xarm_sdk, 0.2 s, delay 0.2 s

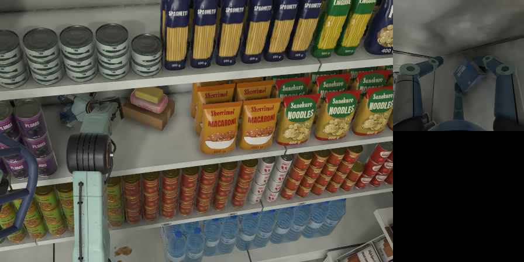R 628 51 1037, 60 60 -53, -36 -38 -85, 67, tips 0 -41 147, 36 21 147, -36 21 147. Camera -486 -88 2234, 61 -19 -77, -21 -97 8
arm.set_servo_cartesian([628.5, 51.5, 1037.0, -121.9, -0.6, -44.5])
arm.set_gripper_position(402)
arm.move_thumb(0.0, -40.7, 147.1)
arm.move_index(36.5, 21.2, 147.0)
arm.move_middle(-36.4, 21.1, 146.7)

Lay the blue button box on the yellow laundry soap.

arm.set_servo_cartesian([628.5, 51.3, 1035.0, -121.9, -0.6, -44.5])
arm.set_gripper_position(302)
arm.move_thumb(0.0, -31.8, 146.1)
arm.move_index(28.4, 16.7, 145.9)
arm.move_middle(-29.1, 16.6, 145.5)
